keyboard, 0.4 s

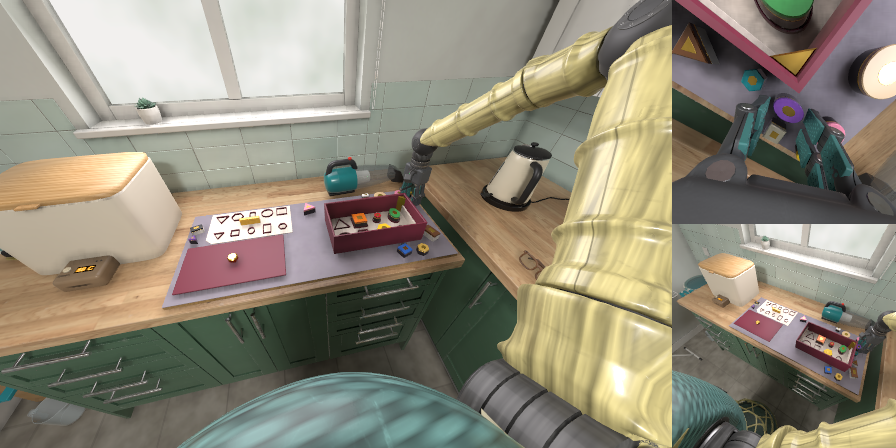R 297 537 744, 0 100 0, -52 0 85, 47. Base. Head -20 42. Camera 582, 0 67 74, 100 0 0

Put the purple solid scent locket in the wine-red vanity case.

> x17
